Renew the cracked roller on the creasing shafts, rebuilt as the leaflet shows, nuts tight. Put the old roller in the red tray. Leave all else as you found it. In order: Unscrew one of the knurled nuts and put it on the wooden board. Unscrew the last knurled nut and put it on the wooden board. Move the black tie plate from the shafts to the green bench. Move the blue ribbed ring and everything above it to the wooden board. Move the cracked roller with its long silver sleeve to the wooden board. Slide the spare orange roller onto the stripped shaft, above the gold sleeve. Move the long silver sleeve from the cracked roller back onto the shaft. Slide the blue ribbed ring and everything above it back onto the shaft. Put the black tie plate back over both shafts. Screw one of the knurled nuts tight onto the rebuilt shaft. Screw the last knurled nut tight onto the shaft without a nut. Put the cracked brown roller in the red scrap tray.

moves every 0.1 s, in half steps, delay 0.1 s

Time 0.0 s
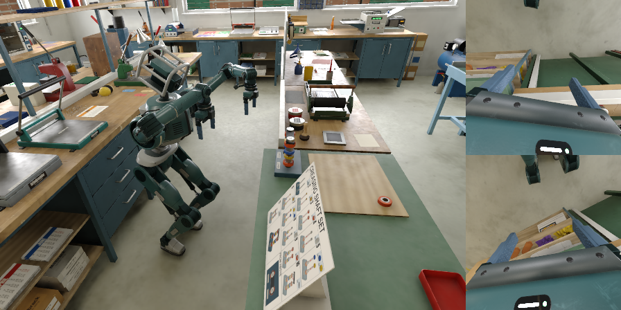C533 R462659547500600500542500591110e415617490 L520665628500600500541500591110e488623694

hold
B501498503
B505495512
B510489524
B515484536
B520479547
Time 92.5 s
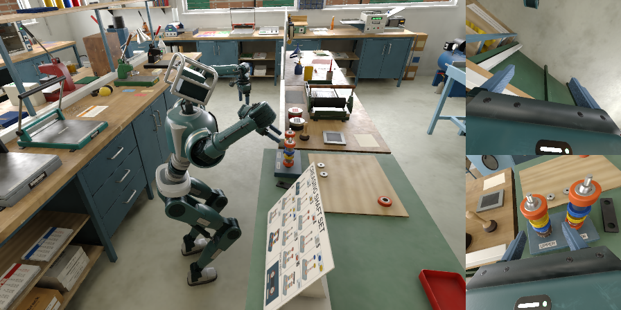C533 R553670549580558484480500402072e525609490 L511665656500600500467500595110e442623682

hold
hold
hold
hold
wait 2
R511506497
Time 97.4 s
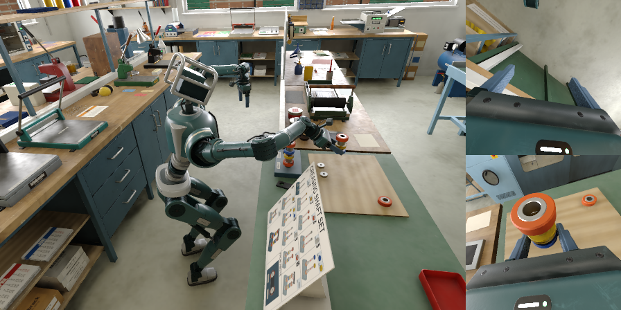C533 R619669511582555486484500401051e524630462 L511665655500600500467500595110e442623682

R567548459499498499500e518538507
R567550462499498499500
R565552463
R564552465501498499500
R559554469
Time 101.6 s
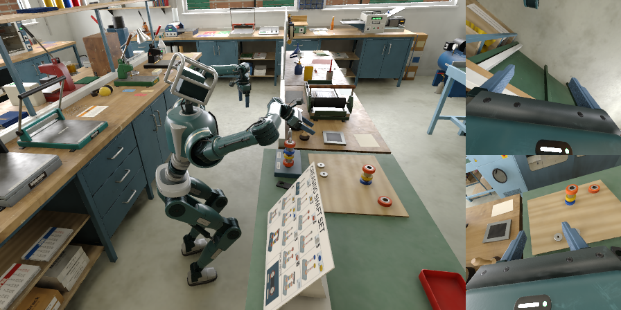C533 R588654540583554486484500401072e526619475 L511665655500600500467500595110e442623682

R412552534e513494538
R418564528500502500500e517500542
R422572521e520506548
R431578515e522514548
R439576510e522518548
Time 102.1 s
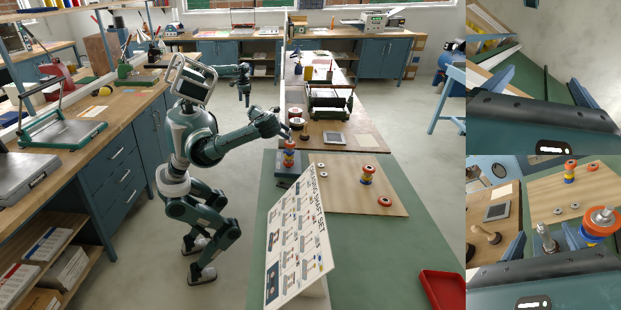C533 R565668548583554486483500401072e530618485 L511665656500600500467500595110e442623682

R455562506e517516540
R472542503e507504533
R486524500e501498518
hold
hold
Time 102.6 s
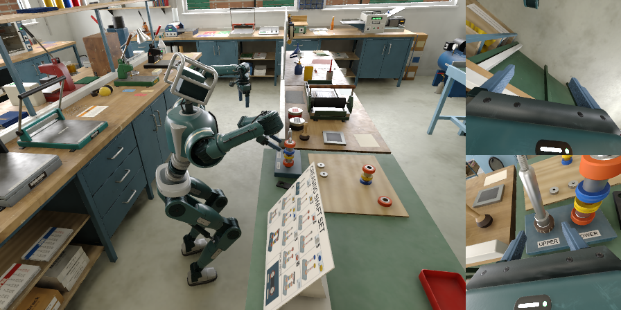C533 R554682550583554486483500402072e533620494 L511665655500600500467500595110e442623682

hold
hold
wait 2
R510506499
R523514497500502500500
R534522494
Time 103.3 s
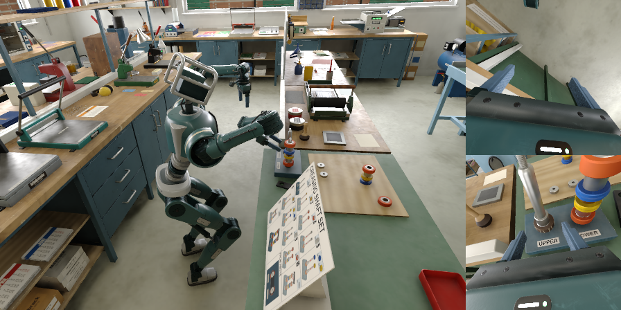C533 R555682550583554486483500402072e533621494 L511665655500600500467500595110e442623682

R540524492500500500500
R540524492
R534522494
R525518497
R518512496
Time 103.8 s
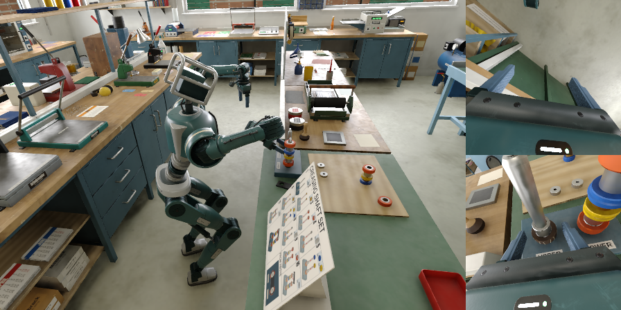C533 R564689548582555485482500402072e535625491 L511665655500600500467500595110e442623682

R508506497
hold
hold
R500498500500500500467
hold
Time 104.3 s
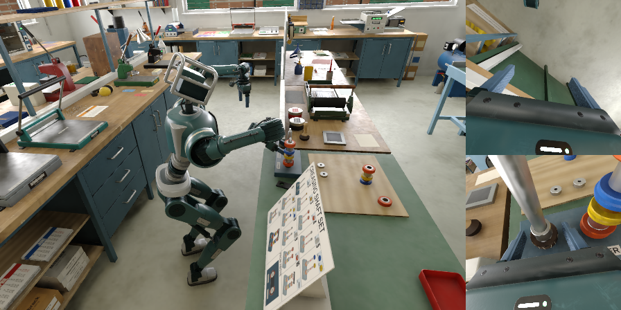C533 R567690548582555485482500402072e535627490 L511665655500600500467500595110e442623682

R500500500
hold
hold
hold
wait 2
R500482500
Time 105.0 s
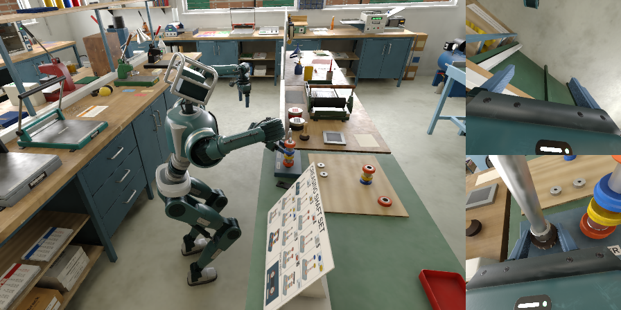C533 R567690548583554485482500402051e535626490 L511665655500600500467500595110e442623682

R500462500e486476491
R500436500e479464484
R500422500e475462480
R500414500e475464477
R500414500e475466480
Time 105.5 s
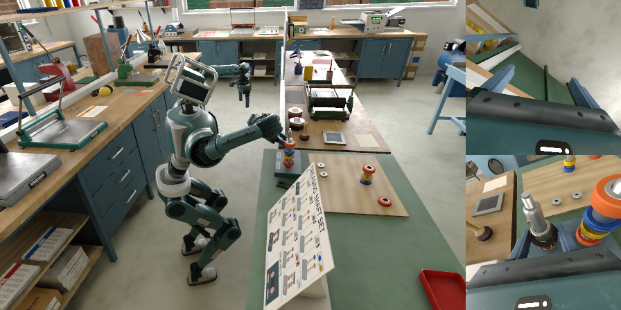C533 R567677548582555485482500402051e531620487 L511665655500600500467500595110e442623682

R500414500e473466482
R499414499
R497420500
R503430500
R520446494500496500500
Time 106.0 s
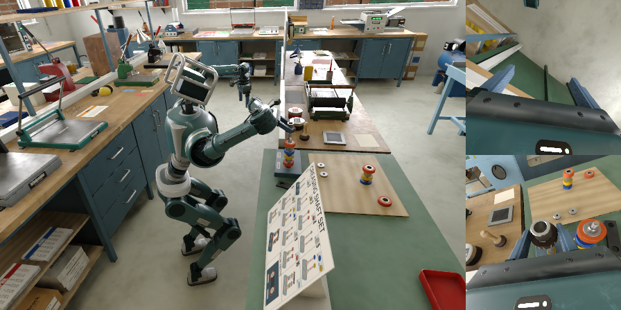C533 R567655548582555485482500402051e525612482 L511665655500600500467500595110e442623682

R542464486500494500500
R565486478501492499500
R579504469500492497500e500526463
R585514466499492499500e502528465
R584520465500492500500e506532469
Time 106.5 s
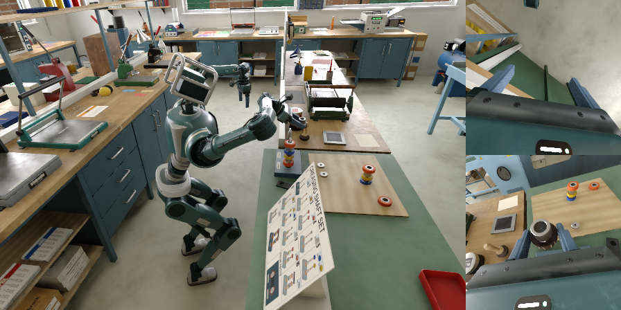C533 R581650542583554490488500401051e523615475 L511665655500600500467500595110e442623682

R582526466500492500500e509536472
R582532463501494499500e507534476
R581536465501494499500
R578538468500492500500
R576542469499492499500
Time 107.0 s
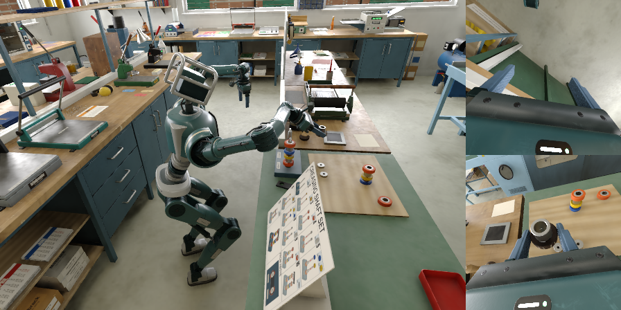C533 R603658533583555495494500400051e525623468 L511665655500600500467500595110e442623682

R575544468500494497500
R574548469501494499500
R572552471500494500500e514526506
R569556473500494500500e517526511
R568558478500494500500e518528516
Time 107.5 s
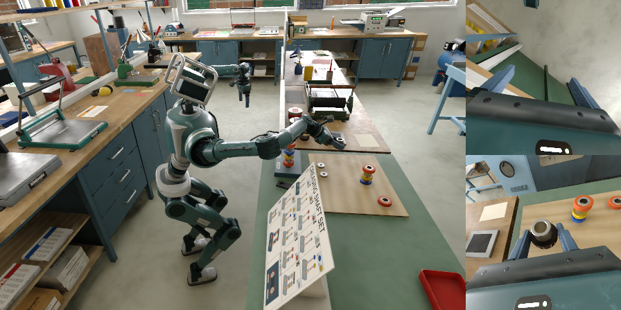C533 R623670525584555500500500400051e529632467 L511665655500600500467500595110e442623682

R565562480500494500500e521534518
R562566480501494499500e521534521
R557568486500494497500e521536524
R548570492500494497500e521536527
R530564496500496500500
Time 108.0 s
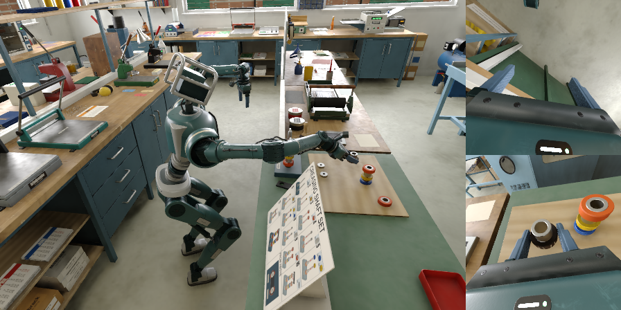C533 R639687520584554504505500400051e534640473 L511665655500600500467500595110e442623682

R513556499
R501540501
R499526504
hold
R499502501
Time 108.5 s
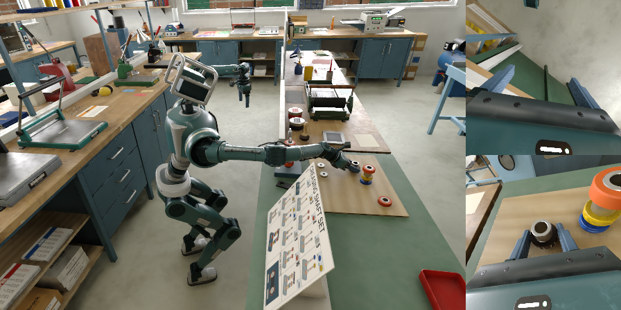C533 R642698519584555505506500400051e536647476 L511665655500600500467500595110e442623682

hold
hold
R500502500500500500518
hold
hold
hold
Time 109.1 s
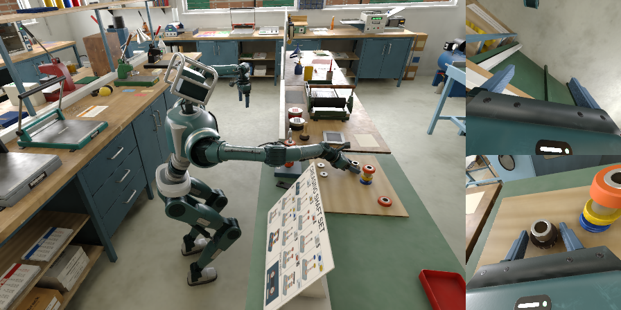C533 R642699519584555505506500400067e536647476 L511665655500600500467500595110e442623682

hold
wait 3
R486490500
R472482500
R456470496
R449466494
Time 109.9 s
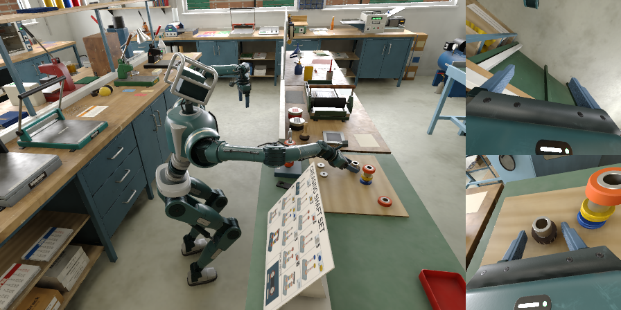C533 R638696519584554505506500400069e535646473 L511665655500600500467500595110e442623682

R456466487500502500500
R469470477500506500503e479482470
R483472449500514500500e479486470
R492470424500520500500e476488467
R492476404501526501500
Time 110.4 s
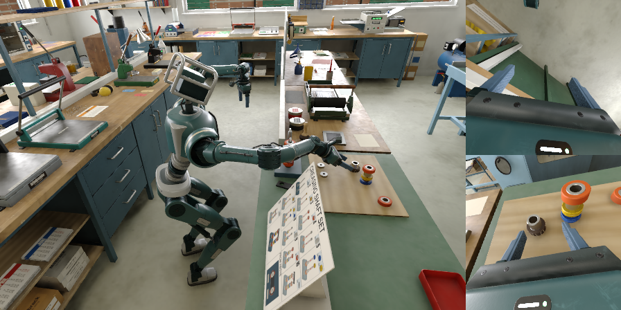C533 R629688511584554499499500400072e529642463 L511665656500600500467500595110e442623682

R488484397501530501500
R489496395500534500500
R496506397500534500500
R513516400500534500500e496502496
R529522404500532500500
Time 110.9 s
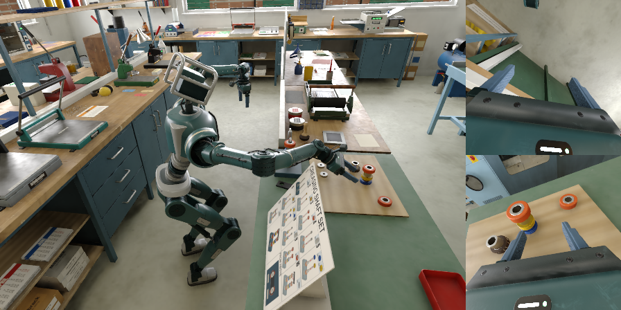C533 R627686484580555476471501404072e523643455 L511665655500600500467500595110e442623682

R544518417500528500500
R551516429499522501500
R547510451500516500500
R533506470500510500500
R517502486499506499500
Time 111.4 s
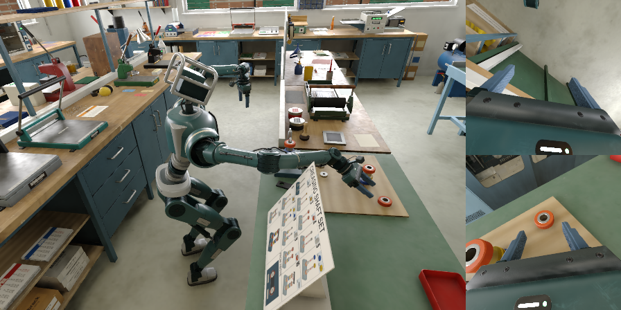C533 R639690466573555460452500412072e529645462 L511665655500600500467500595110e442623682

hold
R500500500500500500500
hold
hold
hold
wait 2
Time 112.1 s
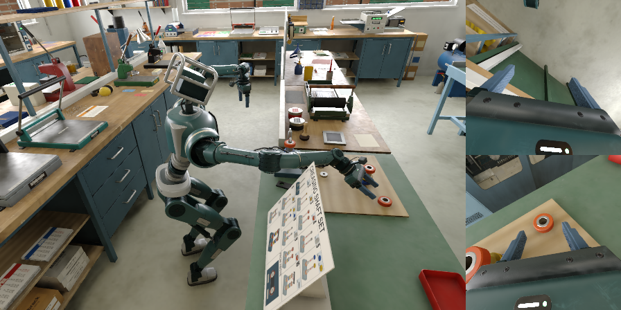C533 R640690465573555459451500413072e530645464 L511665655500600500467500595110e442623682

R509506494
R518514490
R531522486
R535526485
R533526482
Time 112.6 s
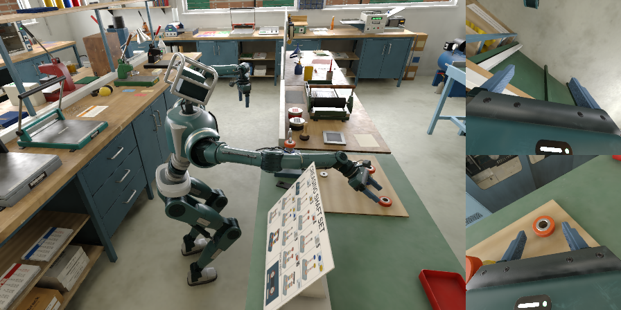C533 R645693462573555459450500413072e532647467 L511665655500600500467500595110e442623682

R528524483
R523518486
R516512493
R508504497
hold
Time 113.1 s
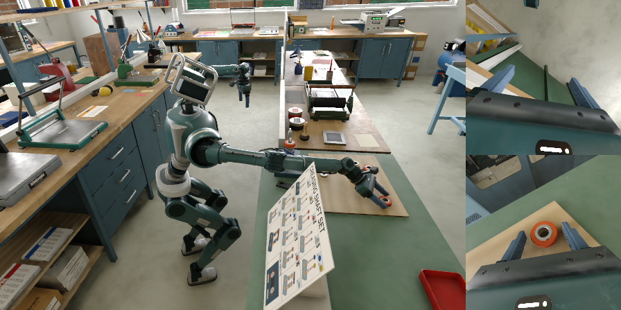C533 R651698459573555459451500413072e537654475 L511665655500600500467500595110e442623682

R500500500
R500500500500500500467
hold
hold
hold
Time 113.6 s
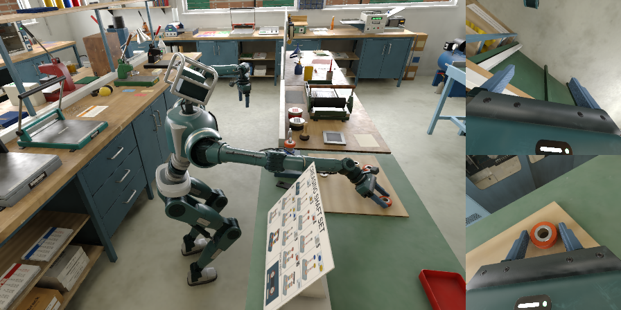C533 R651698459573555459451500413056e537654476 L511665655500600500467500595110e442623682

hold
hold
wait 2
R500482500
R497466503
R484458513500498500500
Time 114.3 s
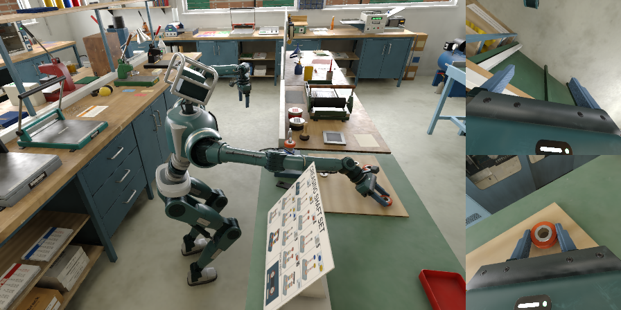C533 R651696459573555459451500413047e537654476 L511665655500600500467500595110e442623682

R467462524
R446460542500496500500
R432456559500494500500e459452442
R426452570500494500500
R425454575500496500500
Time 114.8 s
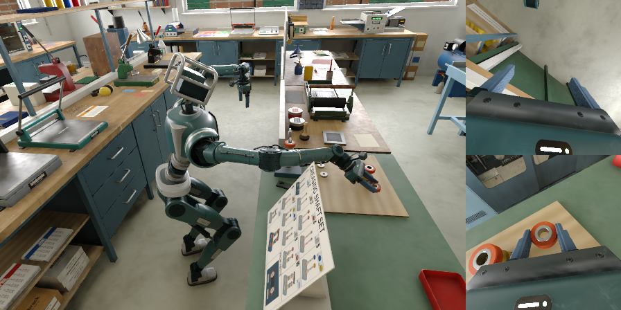C533 R639685469575554461454500411047e530644464 L511665655500600500467500595110e442623682

R428454578500494500500
R430450578500494500500
R433448578500494500500e484470493
R433450580500494500500
R432450582499492501500
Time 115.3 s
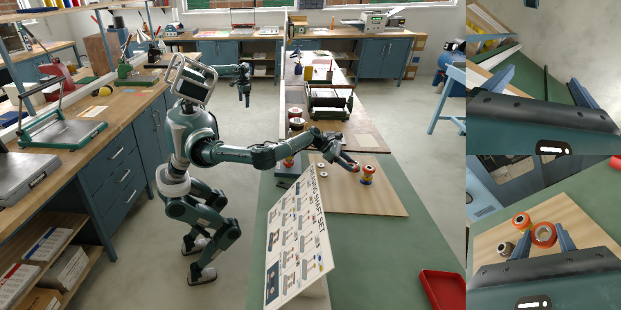C533 R620672490577554466459500409047e523637457 L511665655500600500467500595110e442623682

R433452583500492503500
R433452583501492501500
R433454583500492500500e503466523
R432456585500492500500e503460528
R430458586499492501500
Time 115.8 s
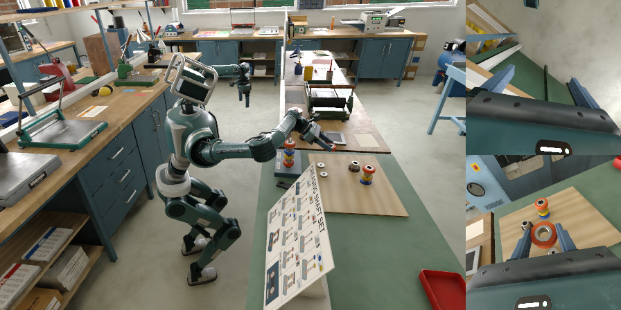C533 R602660511579554471466500406047e523629460 L511665655500600500467500595110e442623682

R428462586499490501500
R426466585500490500500
R423470582501490501500e504462544
R422476583501490501500e503460548
R421482579500490500500e503462551
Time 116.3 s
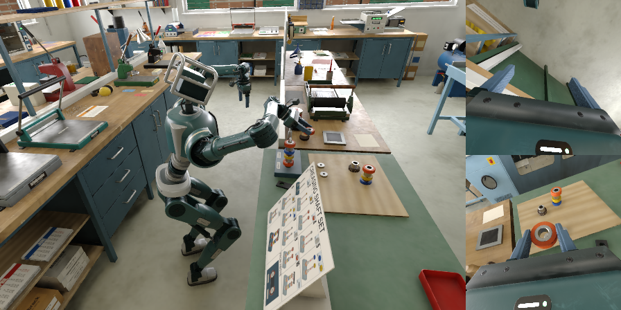C533 R583651533581554478474500403047e524620470 L511665655500600500467500595110e442623682

R423488573499490501500e503468548
R438494556500490500500e500476540
R457498537500492500500
R480500517
hold
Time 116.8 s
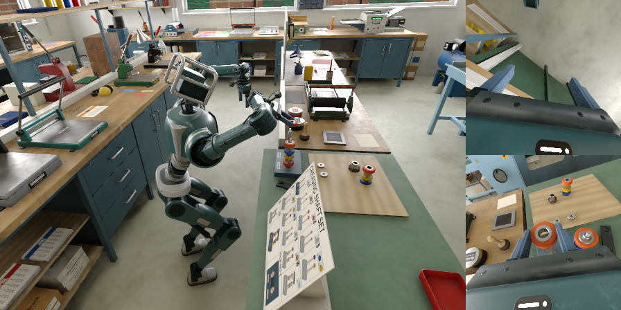C533 R567648547583554485482500402047e524612481 L511665655500600500467500595110e442623682

hold
R500500500
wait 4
R499512501
R499526501500498500500
R500534500
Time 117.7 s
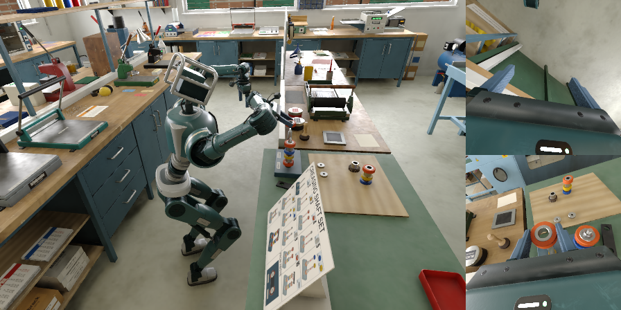C533 R566650548583554485482500402047e524612481 L511665655500600500467500595110e442623682

R501532499
R500528500
R499526501
R499516501
R500506500
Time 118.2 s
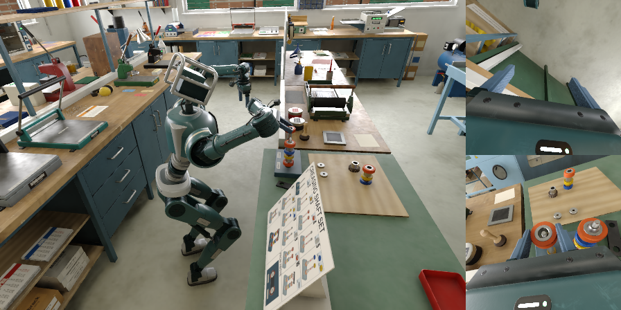C533 R566658548583554486483500401047e527616482 L511665655500600500467500595110e442623682

hold
hold
R500514500
R500530500
R500548500
R500558500e514516511
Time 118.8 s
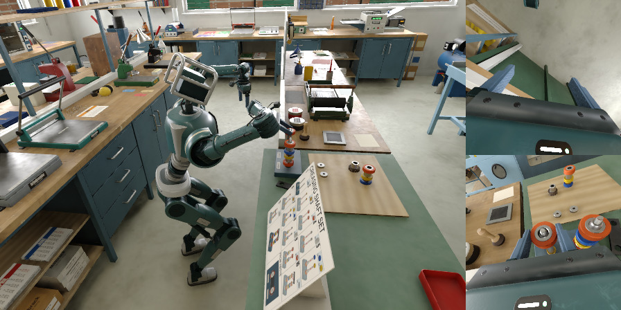C533 R566661548583554486483500401047e528617482 L511665655500600500467500595110e442623682

R500566500e517520514
R501570501e520526517
R501572501e520530517
R501568501
R501558501
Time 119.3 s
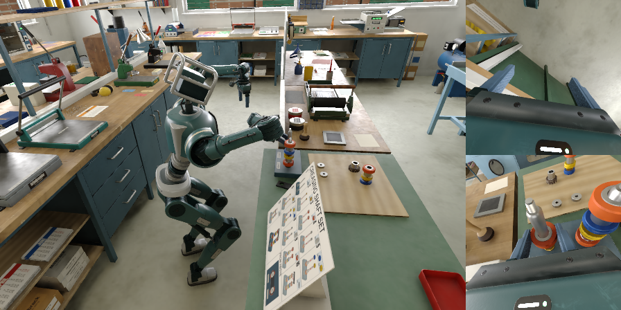C533 R566679548583554486483500401047e533623486 L511665655500600500467500595110e442623682

R501546501
R501534501
R501522501
R501510501
hold
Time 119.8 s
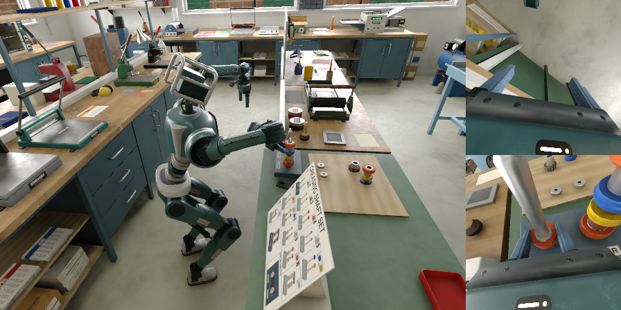C533 R566690548583555486483500402047e536629489 L511665655500600500467500595110e442623682

hold
R501500501
R501500501500500500521
hold
hold
hold
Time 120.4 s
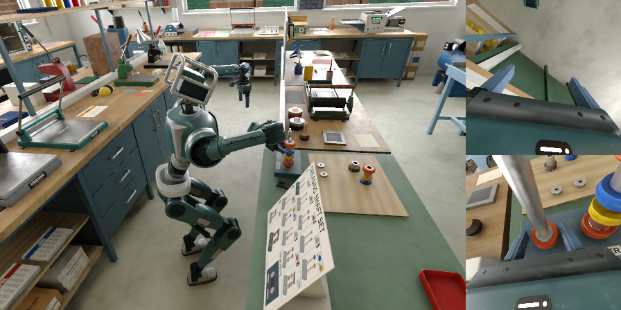C533 R567690548583554486483500402067e536629489 L511665656500600500467500595110e442623682

hold
hold
R484490501
R470480504
R455470508e493474516
R449462508
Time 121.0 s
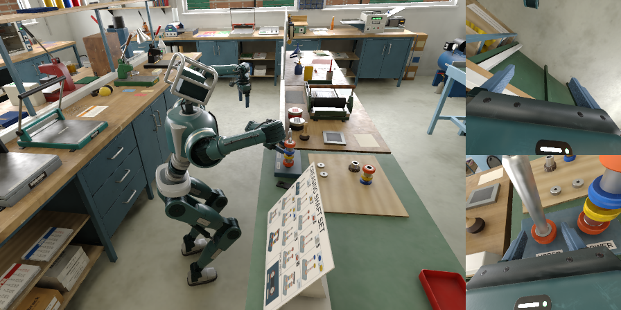C533 R562687548583554486483500402068e536628490 L511665655500600500467500595110e442623682

R460458508
R484456504500498500483e483466497
R517444497e476464473
R542430492500496500500e473472453
R564424487e475484443
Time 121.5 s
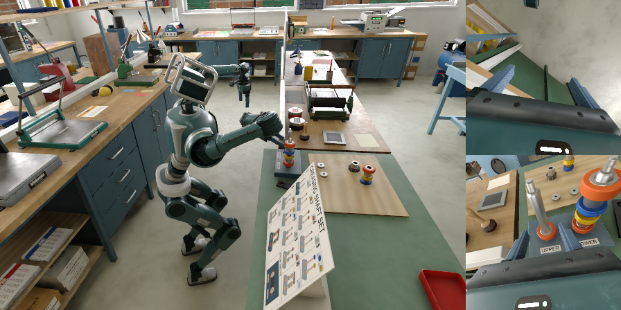C533 R559674549583554487484500401055e532620490 L511665656500600500467500595110e442623682

R576426486500496500500e478492449
R583436485500494500500e482500456
R589444482500494500500e487504462
R595454476500494500500e493510470
R599466475500494500500e499514476
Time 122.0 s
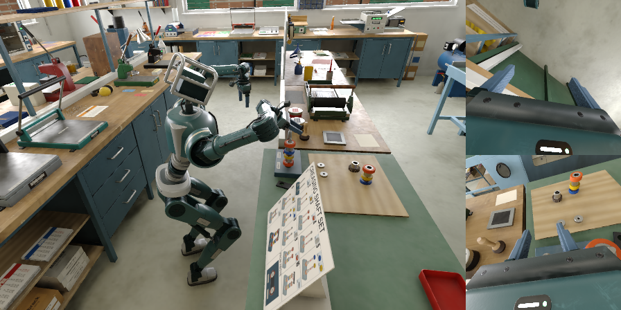C533 R580657545583555490488500401051e527618477 L511665655500600500467500595110e442623682

R600484471501494499500e503520480
R602498466501494499500e506524483
R598514462499494499500e509528486
R593530461499494499500e510532487
R586548459501494499500e510536487
